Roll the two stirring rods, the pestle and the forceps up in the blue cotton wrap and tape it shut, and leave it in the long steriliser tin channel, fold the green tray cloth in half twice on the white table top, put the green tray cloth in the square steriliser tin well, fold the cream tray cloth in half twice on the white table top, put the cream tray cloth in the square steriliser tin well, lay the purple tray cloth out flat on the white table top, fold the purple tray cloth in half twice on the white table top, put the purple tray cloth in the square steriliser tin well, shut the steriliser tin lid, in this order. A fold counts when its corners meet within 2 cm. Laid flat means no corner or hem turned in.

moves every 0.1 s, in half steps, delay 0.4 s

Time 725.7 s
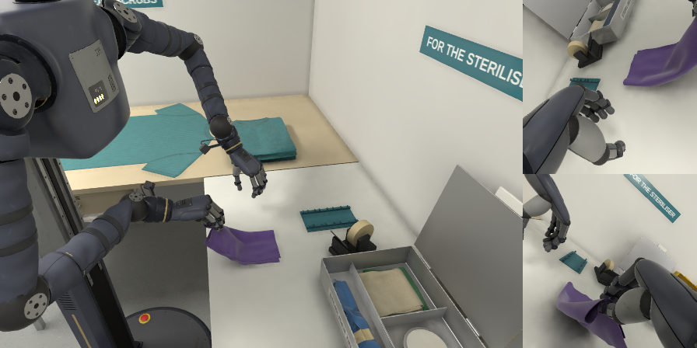C534 R467655429554583513581445520000t515536626i521551626m504550627r488547622l473549610e397619341 L484665479500600500418500557045t515483624i521423625m504424625r488423621l472420609e435570552

R516458502498502504500e521504510 L471496527500484500500
R517458504499502506500 L471496527500484500500
R517458504499500506500 L471496527500486500500
R516456502498500504500 L471496527500484502500
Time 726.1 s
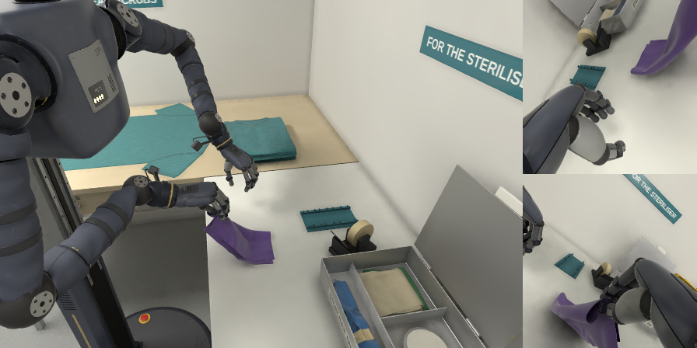C534 R471645430550586511583448520000t515536626i521551626m504550627r488547622l473549610e399620343 L477664485500600500411500546045t515483624i521423625m504424625r488423621l472420609e428568555

R514458503498502504500 L471496527500484500500
R516458502501502506500 L471496527500486500500
R514464503499502506500 L474496523500488500500
R510472503e522500516 L480498516500490500500
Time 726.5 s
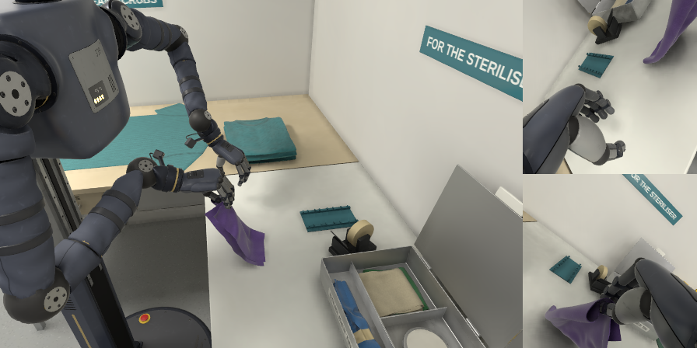C534 R474636431547588510586452519000t515536626i521551626m504550627r488547622l473549610e403621346 L471663491500600500406500535045t515483624i521423625m504424625r488423621l472420609e423565558

R506484501 L489500509500494500500
L496500502
hold
hold
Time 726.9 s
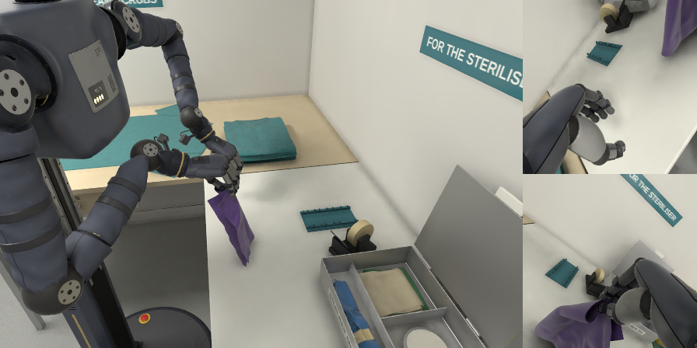C534 R477627431543590509588456519000t515536626i521551626m504550627r488547622l473549610e407622350 L465662497500600500403500524045t515483624i521423625m504424625r488423621l472420609e419561559

hold
hold
hold
hold
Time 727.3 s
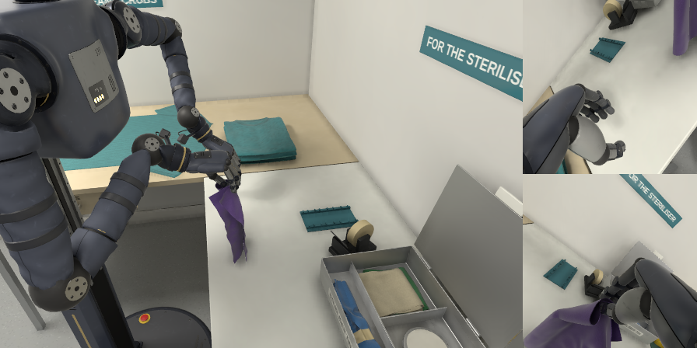C534 R478625431543590508588456519000t515536626i521551626m504550627r488547622l473549610e409622351 L463662498500600500402500521045t515483624i521423625m504424625r488423621l472420609e418560560

hold
hold
hold
hold
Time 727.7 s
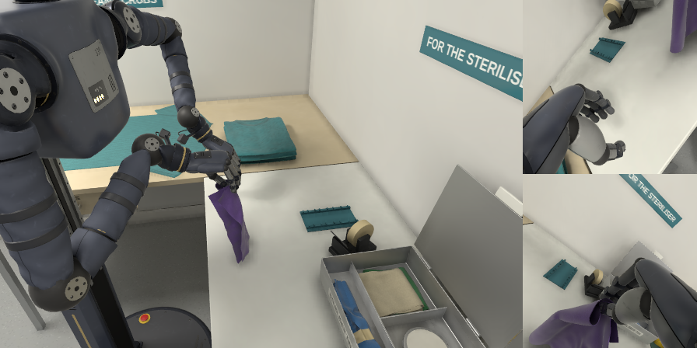C534 R478625431543590508588456519000t515536626i521551626m504550627r488547622l473549610e409622351 L463662498500600500402500521045t515483624i521423625m504424625r488423621l472420609e418560560

hold
hold
hold
hold
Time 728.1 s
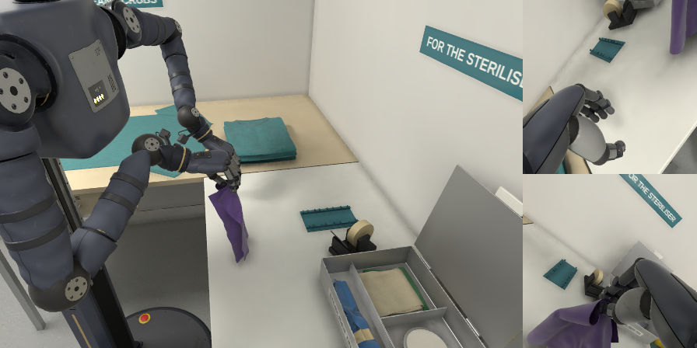C534 R478625431543590508588456519000t515536626i521551626m504550627r488547622l473549610e409622351 L463662498500600500402500521045t515483624i521423625m504424625r488423621l472420609e418560560

hold
hold
hold
hold
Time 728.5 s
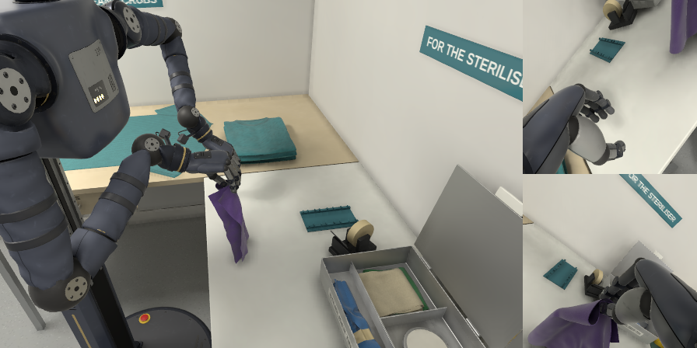C534 R478626431543590508588456519000t515536626i521551626m504550627r488547622l473549610e409622351 L463662498500600500402500521045t515483624i521423625m504424625r488423621l472420609e418560560

hold
hold
hold
hold
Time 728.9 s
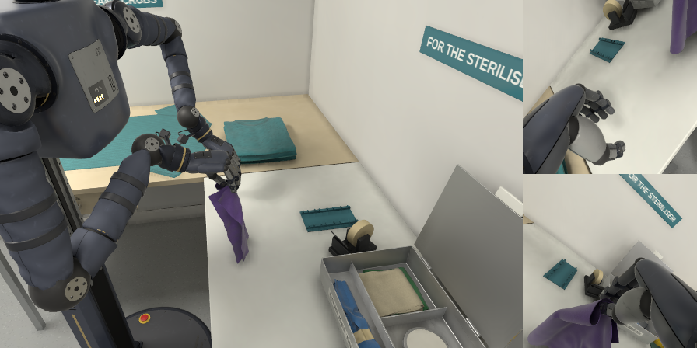C534 R478625431543590508588456519000t515536626i521551626m504550627r488547622l473549610e409622351 L463662498500600500402500522045t515483624i521423625m504424625r488423621l472420609e418560560

hold
hold
hold
hold
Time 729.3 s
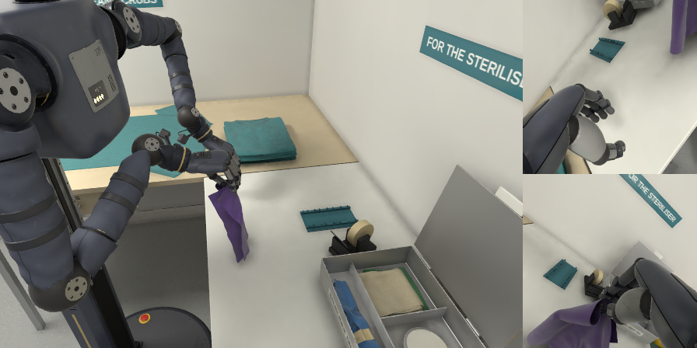C534 R478625431543590508588456519000t515536626i521551626m504550627r488547622l473549610e409622351 L463662498500600500402500522045t515483624i521423625m504424625r488423621l472420609e418560560

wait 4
R502500500500496502500
R502500500500490502500
R502500498500488502500
R504500498500488502500
R504500500500488502500
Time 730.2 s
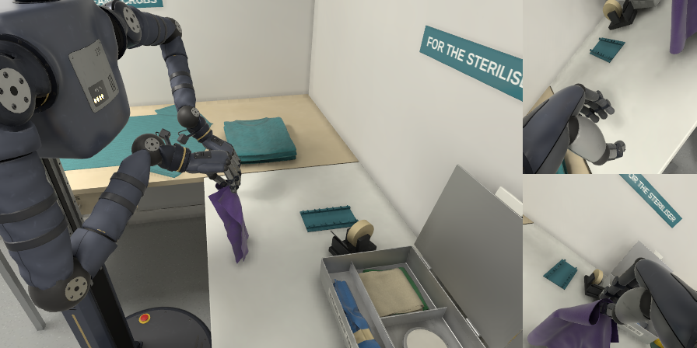C534 R478625431543590508588456519000t515536626i521551626m504550627r488547622l473549610e409622351 L463662498500600500402500521045t515483624i521423625m504424625r488423621l472420609e418560560

R502500500500488500500
R502500500500488500500
R504498500500488502500
R504500500498488502500
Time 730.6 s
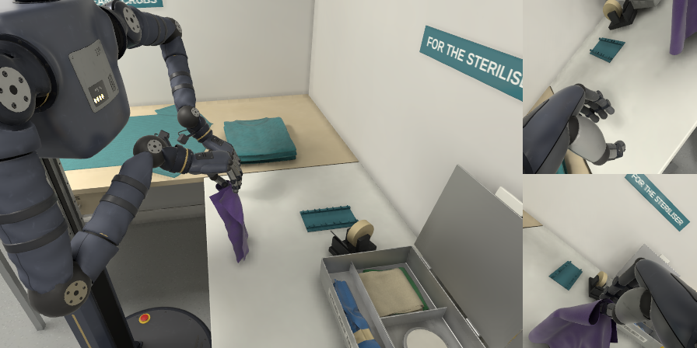C534 R479626431541591512587458526000t515536626i521551626m504550627r488547622l473549610e412620347 L463662498500600500402500522045t515483624i521423625m504424625r488423621l472420609e418560560

R506500499498488502500
R512504501498488504500
R520506502498490504500
R529508505498496504500
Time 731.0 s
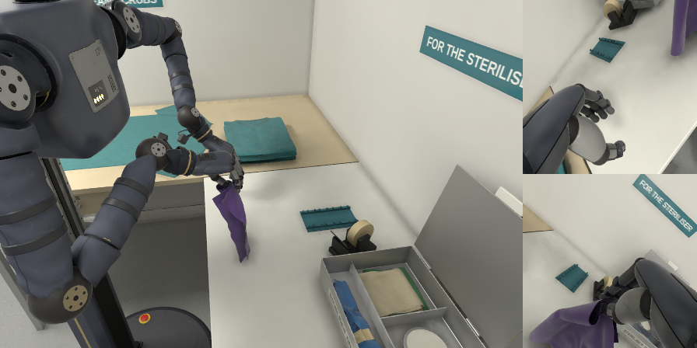C534 R479626432539591515584458534000t515536626i521551626m504550627r488547622l473549610e414619343 L463662498500600500402500521045t515483624i521423625m504424625r488423621l472420609e418560560

R535510506498500504500
R535510508499502506500
R537508508499504506500e530496517
R535508506498506504500e528498519
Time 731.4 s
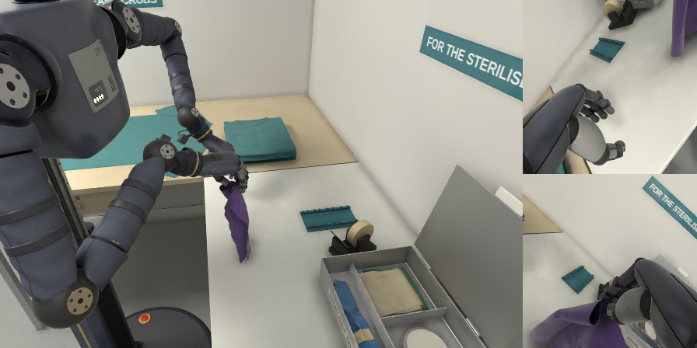C534 R482626432535592517582461542000t515536626i521551626m504550626r488547622l473549610e419617341 L463662498500600500402500521045t515483624i521423625m504424625r488423621l472420609e418560560

R535510506496506504500e524498522
R535512506496506504500e520498522
R535514506498506502500e516498520
R533518505500508502500e512500519
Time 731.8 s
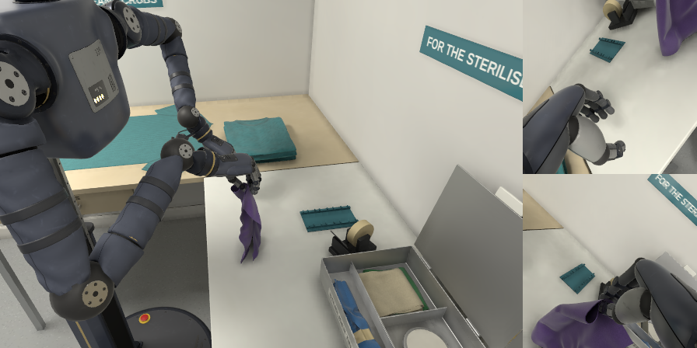C534 R490629433531594516584465541000t515536626i521551626m504550626r488547622l473549610e425616344 L463662498500600500402500521045t515483624i521423625m504424625r488423621l472420609e418560560

R531520505500508502500
R529522505498506502500
R527522505498506502500
R525526505500508502500
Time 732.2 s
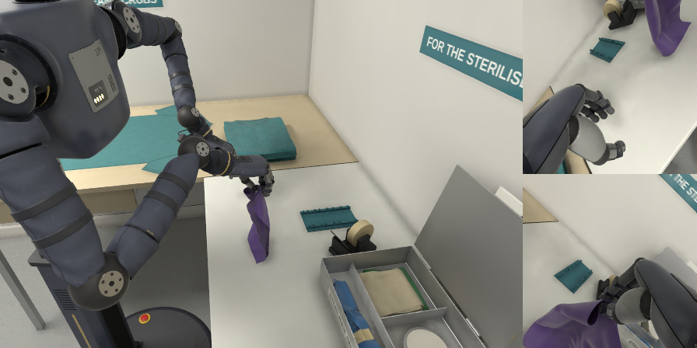C534 R497632435529595512587468538000t515536626i521551626m504549626r488547622l473549610e430616348 L463662498500600500402500521045t515483624i521423625m504424625r488423621l472420609e418560560

R525528505500508500500
R521530504500506500500
R519530504500504500500
R516532502500506500500
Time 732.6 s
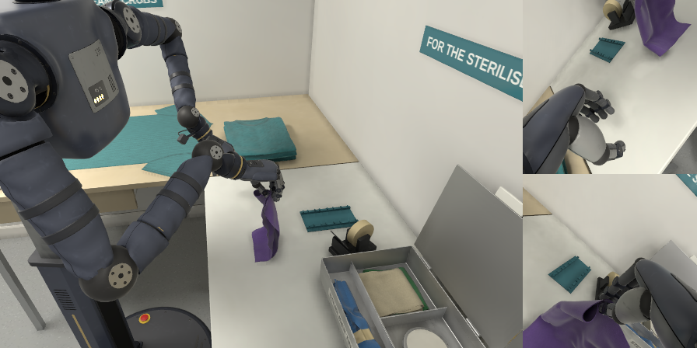C534 R504637436528596510590471533000t515536626i521551626m504549626r488547622l473549610e432616352 L463662498500600500402500521045t515483624i521423625m504424625r488423621l472420609e418560560

R516532502500506500500
R514530503500504500500
R512524503500504500500
R506514499
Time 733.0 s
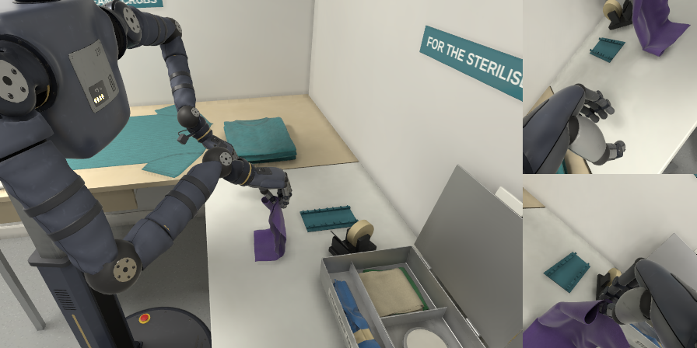C534 R509643437528596508591471529000t515536626i521551626m504549626r488547622l473549610e432616356 L463662498500600500402500521045t515483624i521423625m504424625r488423621l472420609e418560560

R500504500
hold
hold
hold
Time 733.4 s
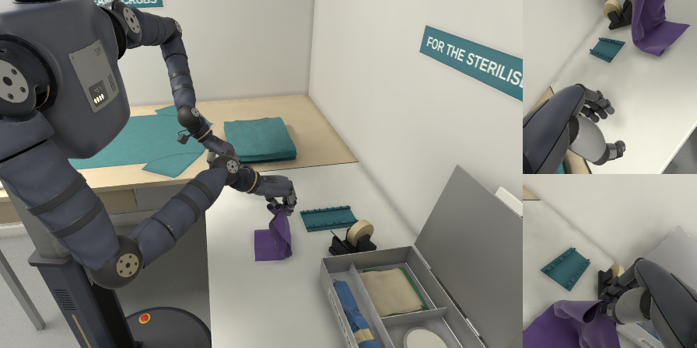C534 R512650437528596507592471525000t515536626i521551626m504549626r488547622l473549610e432617360 L463662498500600500402500521045t515483624i521423625m504424625r488423621l472420609e418560560

R500500500
hold
hold
hold
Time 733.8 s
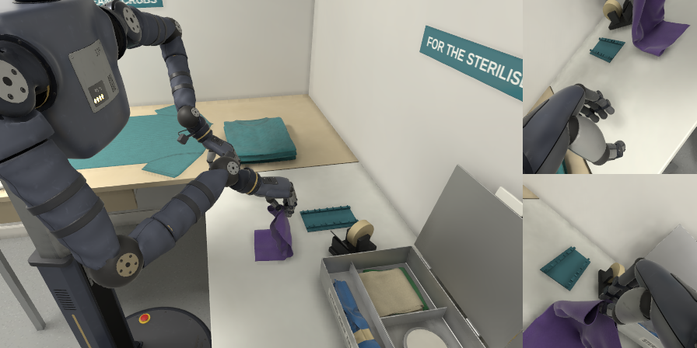C534 R512650437528596507593471525000t515536626i521551626m504549626r488547622l473549610e432617360 L463662498500600500402500521045t515483624i521423625m504424625r488423621l472420609e418560560

hold
hold
hold
hold
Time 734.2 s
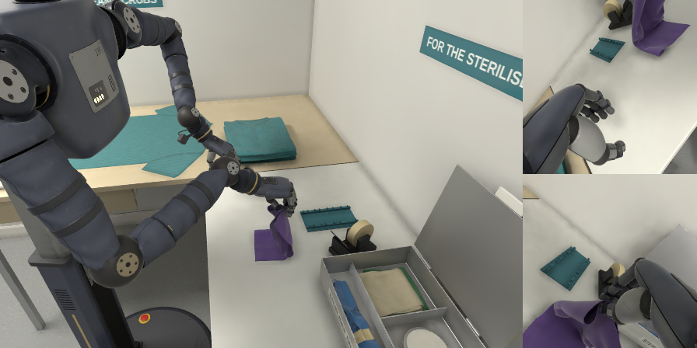C534 R512650437528596507593471525000t515536626i521551626m504549626r488547622l473549610e432617360 L463662498500600500402500521045t515483624i521423625m504424625r488423621l472420609e418560560

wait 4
R492488497500498498500
R481476496e498500482
R471466495502496498500
R469460493502494498500
R467458493502494496500
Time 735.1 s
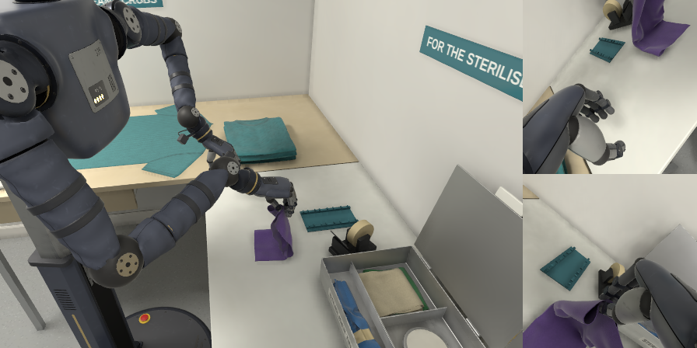C534 R512650437528596507592471525000t515536626i521551626m504549626r488547622l473549610e432617360 L463662498500600500402500521045t515483624i521423625m504424625r488423621l472420609e418560560

R467460493500494496500
R465460494500494496500
R465460494502494496500
R465466494505494491500
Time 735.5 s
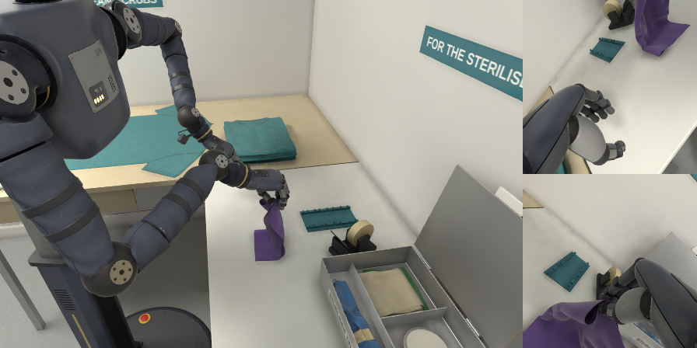C534 R506642436530595509591469528000t515536626i521551626m504549626r488547622l473549610e430617355 L463662498500600500402500521045t515483624i521423625m504424625r488423621l472420609e418560560

R465472492507494485500
R465480494506494483500
R469486493508496483500e469500471
R471490493508496483500
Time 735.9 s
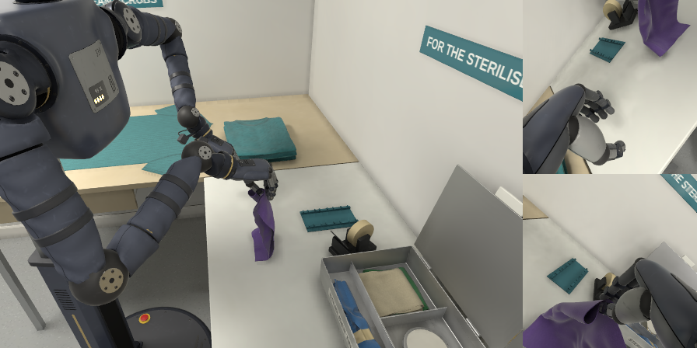C534 R499633435533594512588465532000t515536626i521551626m504549626r488547622l473549610e428617351 L463662498500600500402500521045t515483624i521423625m504424625r488423621l472420609e418560560

R471490495508496481500
R473490493508496481500
R471490493508496481500
R465490492506496483500
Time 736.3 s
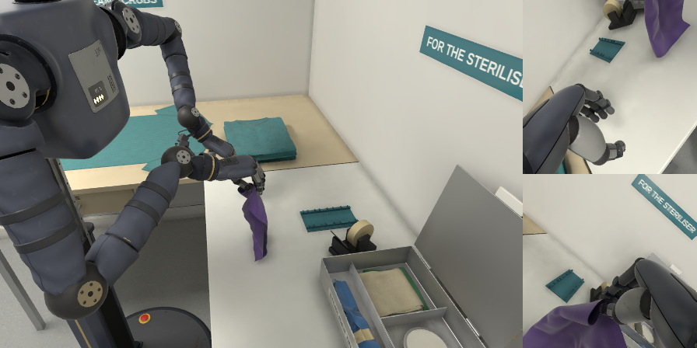C534 R492629434544588518582452533000t515536626i521551626m504550627r488547622l473549610e421618345 L463662498500600500402500522045t515483624i521423625m504424625r488423621l472420609e418560560

R457492490506496483500
R449496491505496489500
R441498490504498496500e453492477
R440500488502500498500
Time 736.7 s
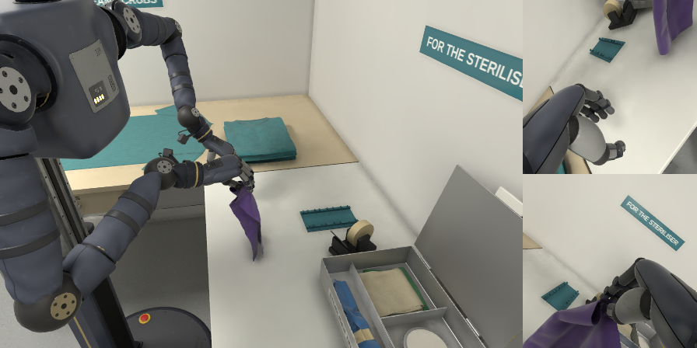C534 R486626432556580524573439532000t515536626i521551626m504550627r488547622l473549610e411618340 L463662498500600500402500522045t515483624i521423625m504424625r488423621l472420609e418560560

R440502488
R441504490
R443508490
R445514490500502500500e458488486
